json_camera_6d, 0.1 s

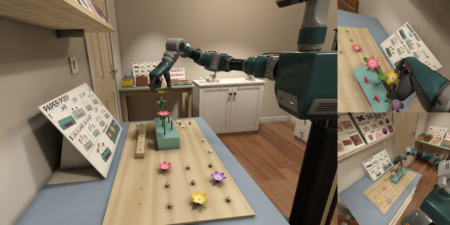R -35 -87 813, 5 95 31, -81 21 -54, 19, tips 16 22 107, 17 70 108, 7 43 71, -10 41 62, -21 40 56. Base. Camera 404, -3 -95 -32
{"arm": {"position": [-0.035, -0.087, 0.813], "rotation": [0.583, 0.223, -0.781, -0.811, 0.214, -0.545], "gripper": 0.019, "thumb": [0.016, 0.022, 0.107], "index": [0.017, 0.070, 0.108], "middle": [0.007, 0.043, 0.071], "ring": [-0.010, 0.041, 0.062], "little": [-0.021, 0.040, 0.056]}, "base": [0.000, 0.000, 0.000]}

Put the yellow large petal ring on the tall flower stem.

{"arm": {"position": [-0.035, -0.078, 0.817], "rotation": [0.583, 0.223, -0.781, -0.811, 0.214, -0.545], "gripper": 0.018, "thumb": [0.016, 0.023, 0.106], "index": [0.017, 0.068, 0.108], "middle": [0.007, 0.043, 0.071], "ring": [-0.010, 0.041, 0.062], "little": [-0.021, 0.040, 0.056]}, "base": [0.000, 0.000, 0.000]}
